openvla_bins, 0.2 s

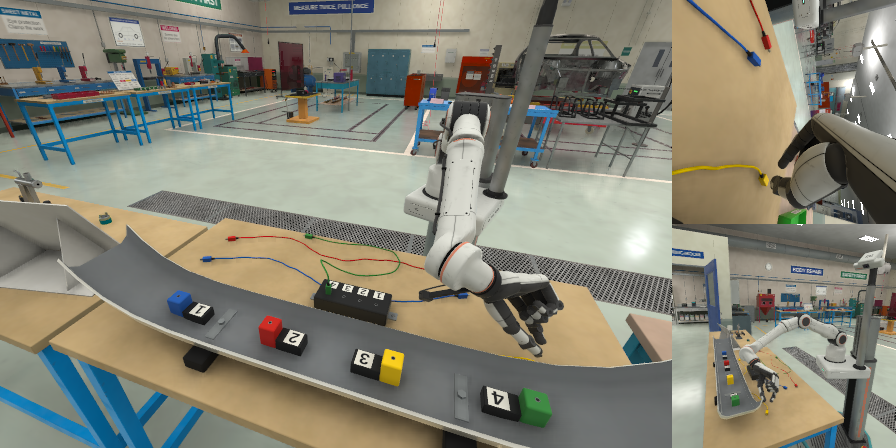R 423 248 645, 52 85 -6, 66 -35 67, 5, tips 22 47 176, 22 85 178, 9 62 105, -14 57 94, -30 56 85. Base. Camera 580, 2 -88 -48

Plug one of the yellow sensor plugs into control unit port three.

138 147 127 128 128 128 10 128 128 128 128 128 128 128 128 128 128 128 128 128 128 128 128 128 128
